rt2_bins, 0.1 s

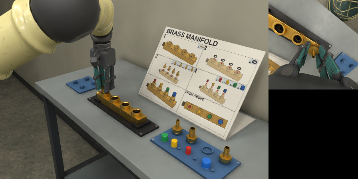R 677 -228 82, 2 0 -100, -24 97 0, 30. Camera 125 -1006 537, 60 66 -45, 74 -67 0

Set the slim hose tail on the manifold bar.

0 128 128 126 129 128 108 209
